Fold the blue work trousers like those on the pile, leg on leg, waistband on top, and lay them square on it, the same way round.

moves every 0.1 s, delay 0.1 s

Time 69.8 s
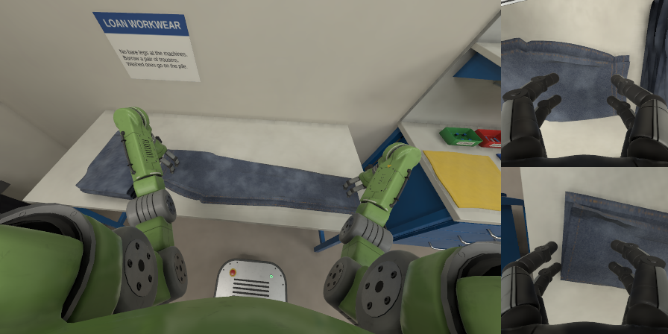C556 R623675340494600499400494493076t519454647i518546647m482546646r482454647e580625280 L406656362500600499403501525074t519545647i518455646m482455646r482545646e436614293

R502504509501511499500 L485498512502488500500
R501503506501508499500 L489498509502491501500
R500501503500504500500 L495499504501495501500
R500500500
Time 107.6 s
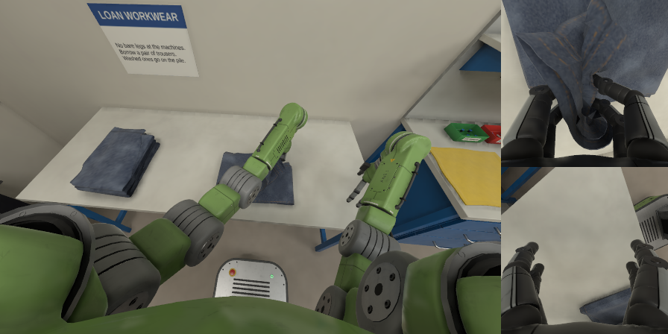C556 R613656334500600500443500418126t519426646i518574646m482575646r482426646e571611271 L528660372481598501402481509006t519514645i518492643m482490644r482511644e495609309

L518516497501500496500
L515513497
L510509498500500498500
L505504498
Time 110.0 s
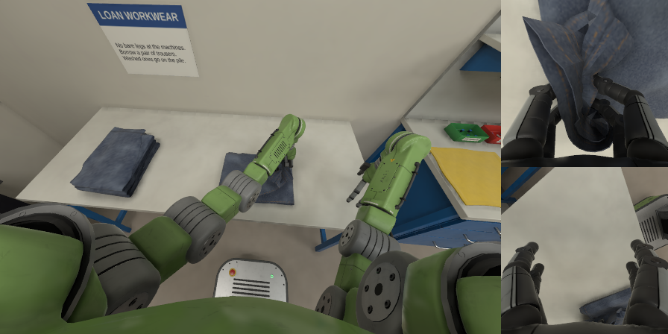C556 R613656334500600500443500418126t519426646i518574646m482575646r482426646e571611271 L539671371500600500400500508006t519513645i518491644m482489645r482511644e494614308

L498498499499501495500t500505501i500490502m500492501r500508502
L498499499499500495500t499511501i500484502m500486501r500514502
L498499499500500495500t500503500i500491501m500494500r500505501
L497500499500500495500t500507500i500491500m500493500r500507500
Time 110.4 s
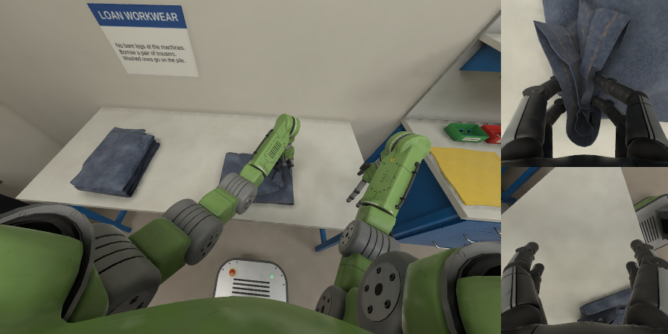C556 R613656334500600500443500418126t519426646i518574646m482575646r482426646e571611271 L539671371507600499401507509025t519521646i518480647m482480647r482520646e491616308

L497500499499500494500t500502500i500498500m500498500r500503500
L497499499499500494500t500507500i500495500m500493500r500507500
L497499499500500495500t500511500i500490500m500489500r500511500
Lt500516500i500485500m500484500r500516500
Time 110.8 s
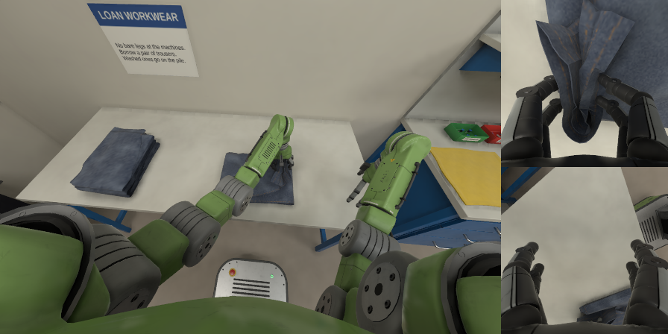C556 R613656334500600500443500418126t519426646i518574646m482575646r482426646e571611271 L539671371515599499402515509038t518527646i518473647m482473647r482526647e488619307

Lt500517500i500483500m500483500r500518500
hold
hold
hold
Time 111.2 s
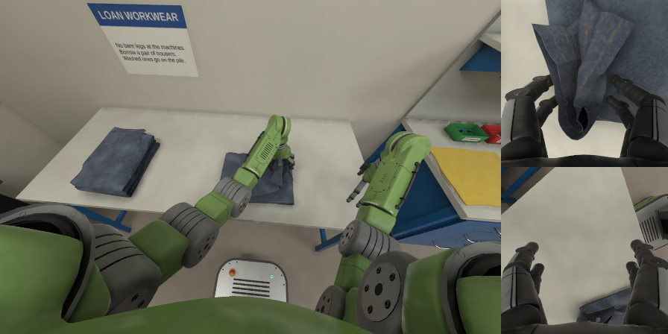C556 R613656334500600500443500418126t519426646i518574646m482575646r482426646e571611271 L538671371517599499402517509076t519547647i518455647m482454647r482546647e487620307

hold
Lm500499500
hold
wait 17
L506499498
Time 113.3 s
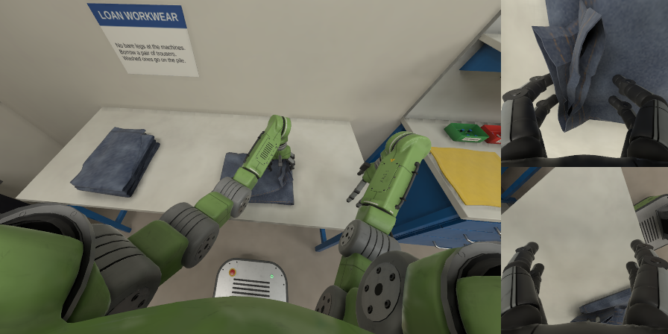C556 R613656334500600500443500418126t519426646i518574646m482575646r482426646e571611271 L538671371517599499402517509078t519547647i518453647m482452647r482547647e487620307

L512499497
L515499496
L515500495
L516499495500500499500
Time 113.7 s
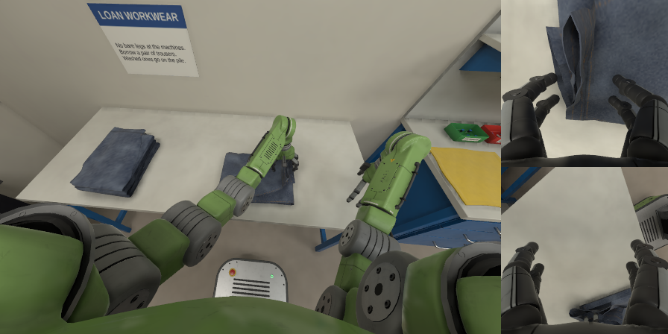C556 R613656334500600500443500418126t519426646i518574646m482575646r482426646e571611271 L544671370517599499402517509079t519547647i518453647m482452647r482547647e490618307

L515499496
L515499496
L515499496
L516499496
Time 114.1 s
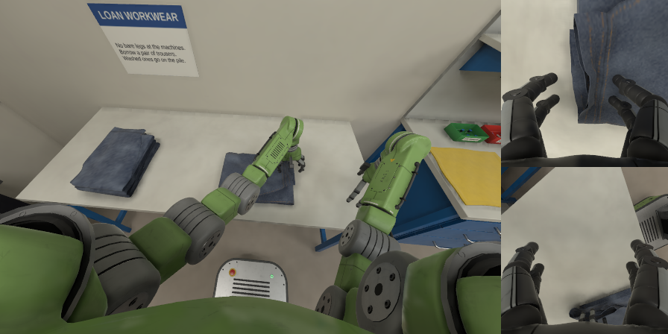C556 R613656334500600500443500418126t519426646i518574646m482575646r482426646e571611271 L550671369517598498402517509079t519547647i518453647m482452647r482547647e493615307

L518498496
L518498496
L517498496
L515499495
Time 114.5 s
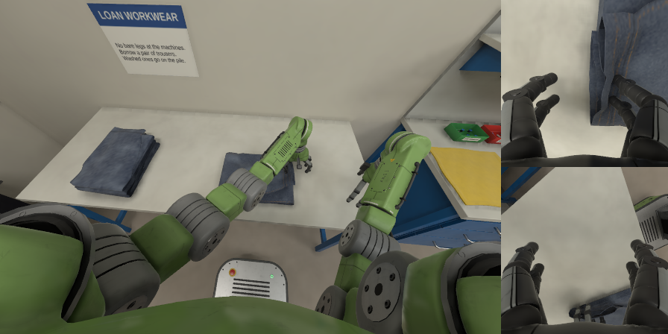C556 R613656334500600500443500418126t519426646i518574646m482575646r482426646e570611271 L558671368517599499402517509079t519548647i518453647m482452647r482547647e498610308

L512498495t500502500i500497500m500497500r500503500
L508495496
L505492496t500502500i500497500
L502486496t500504500i500495500m500496500r500504500
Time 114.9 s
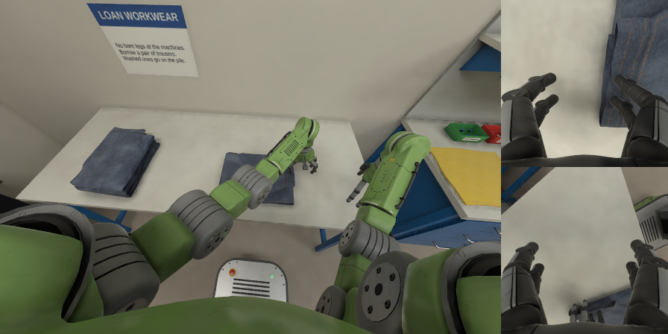C556 R613656334500600500443500418126t519426646i518574646m482575646r482426646e570611271 L563670367517598499402517509083t519549647i518451647m482450647r482550647e501607308

L501482496500500500500t500502500i500497500m500498500r500502500
L499481496500500502500t500505500i500495500m500495500r500505500
L498483496500500504500t500502500i500498500m500498500r500502500
L496484496500500505500t500505500i500495500m500495500r500505500
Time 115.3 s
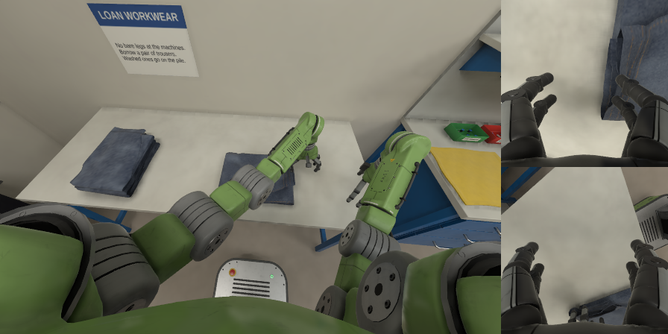C556 R613656334500600500443500418126t519426646i518574646m482575646r482426646e571611271 L564664365516599499402516509091t519553647i518447647m482447647r482554647e502606308

L493485496500500506500t500501500i500498500m500498500r500502500
L490486496500500506500t500504500i500495500m500495500r500504500
L488486496501500506500t500502500i500498500m500498500r500502500
L486487496501500507500t500505500i500496500m500496500r500504500
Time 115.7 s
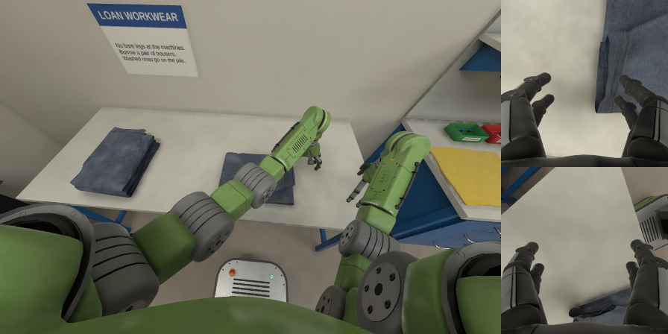C556 R613656334500600500443500418126t519426646i518574646m482575646r482426646e570611271 L561658364508600499401508509098t519557647i518443647m482443647r482557647e504603308

L485488496500500507500
L490492498
hold
R499499499 L498499499
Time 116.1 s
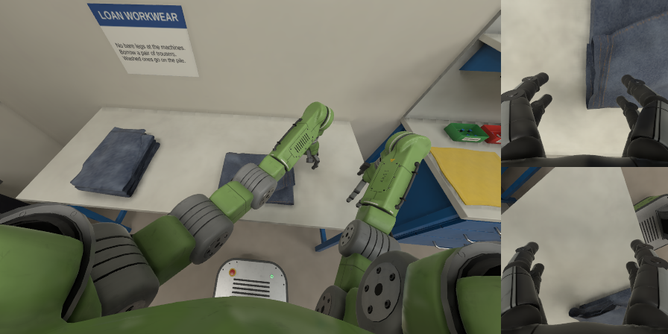C556 R613656334500600500443500418126t519426646i518574646m482575646r482426646e570611271 L556654364501600500400501509105t519561647i518440647m482440647r482560647e504603307

hold
L498499498t500499500
L495502497500500501500
L491505497501500503500t500498500i500501500m500501500r500499500
L486510497501500504500t500496500i500503500m500503500r500496500
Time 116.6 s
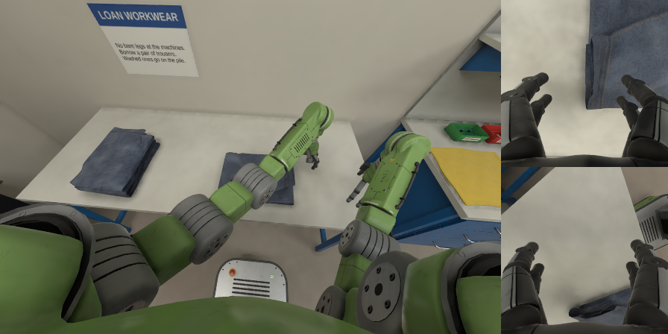C556 R613656334500600500443500418126t519426646i518574646m482575646r482426646e570611271 L556654363500600499400500508104t519560647i518440647m482440647r482560647e504603307

L484513496501500505500t500490501i500512501m500512501r500487501
L483514496500499505500t500499500i500502500m500502500r500498500
L485515497500500506500t500494501i500509501m500510501r500490501
L487517497501500506500t500503499i500497499m500497499r500504499
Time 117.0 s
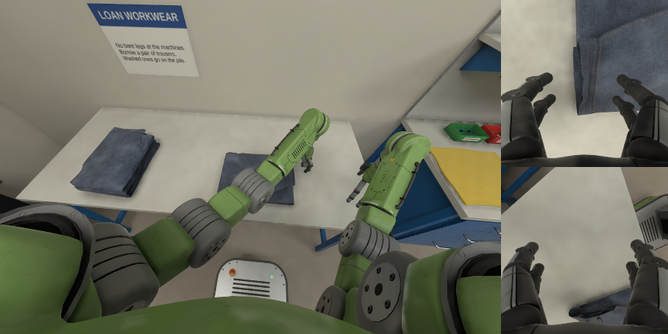C556 R613656334500600500443500418126t519426646i518574646m482575646r482426646e570611271 L549660362493600500401493508092t519554647i518446648m482446648r482553647e502608305

L490517497501500505500t500498500i500505500m500505500r500495500
L492517497501500504500t500503499i500496499m500495499r500505499
L493517498i500497499
L494519498500500502500
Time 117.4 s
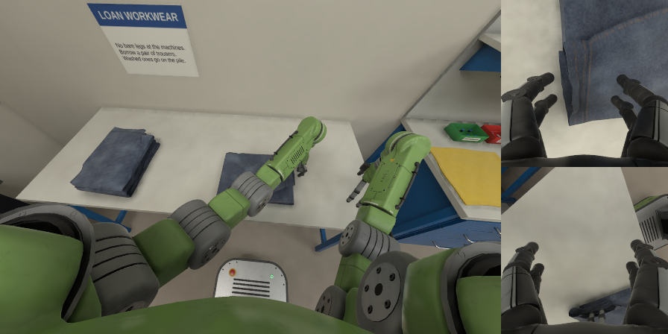C556 R613656334500600500443500418126t519426646i518574646m482575646r482426646e570611271 L546667362486599501401486508090t519554647i518448648m482448647r482551647e502610304

L495519498
L496516498
L497512498501500500500
L498506499
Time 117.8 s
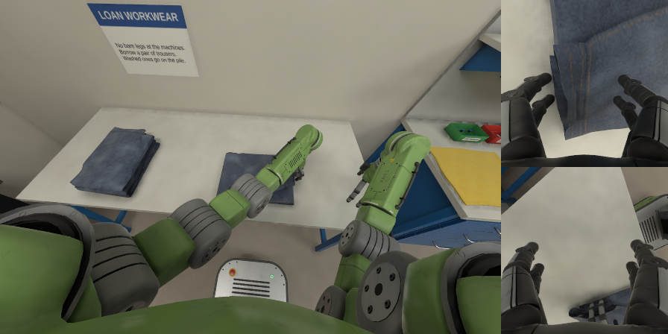C556 R613656334500600500443500418126t519426646i518574646m482575646r482426646e570611271 L544675361484599501402484508095t519556646i518445647m482444647r482555647e501612304

hold
hold
hold
L499500499
L498502499
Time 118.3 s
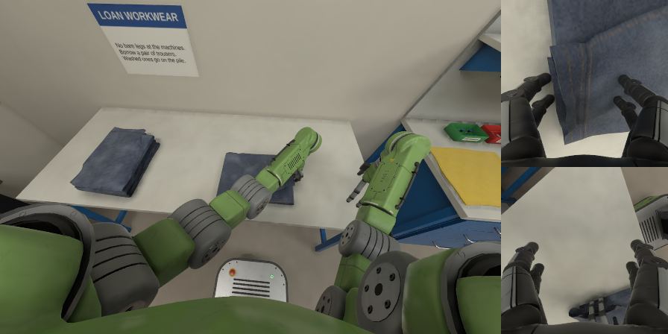C556 R613656334500600500443500418126t519426646i518574646m482575646r482426646e570611271 L544677361484599502402484508095t519556646i518444647m482444647r482555647e501612304

L498503499
L498503499
L498503499
L498503499
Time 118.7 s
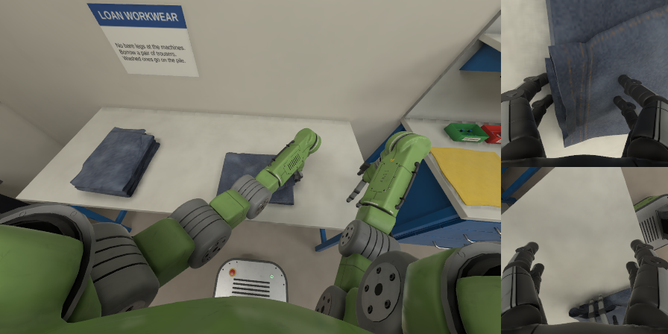C556 R613656334500600500443500418126t519426646i518574646m482575646r482426646e570611271 L544678362484599502402484508095t519556646i518444647m482444647r482555647e501612304

L498503499
L498503499
L498504498
L498504499r500501500
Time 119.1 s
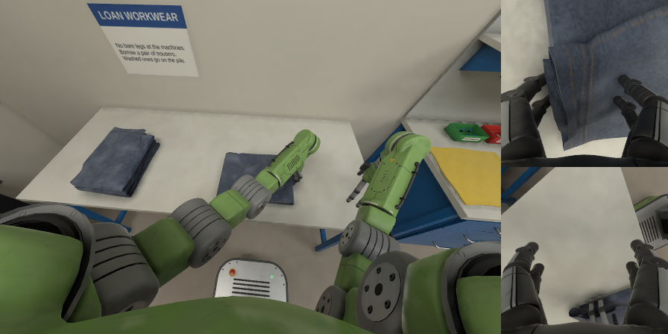C556 R613656334500600500443500418126t519426646i518574646m482575646r482426646e570611271 L544680362484599502402484508095t519556646i518444647m482444647r482555647e501612304

L497505499
hold
Li500499500
hold
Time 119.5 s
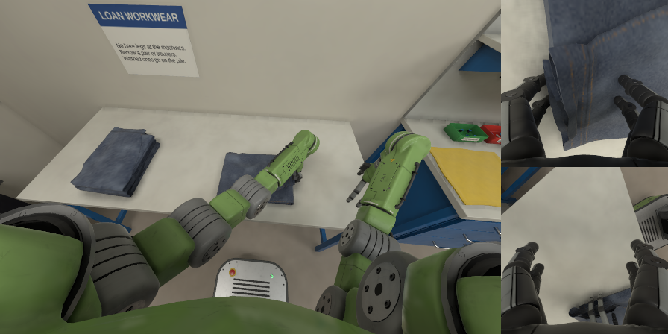C555 R613656334500600500443500418126t519426646i518574646m482575646r482426646e571611272 L544680362485599502401485508095t519556646i518445646m482445647r482556647e501613304

hold
L497503498t500500501
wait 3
Lt500499499i500502500m500502500r500498500
L496504499500500502500t500488500i500518501m500517501r500483501
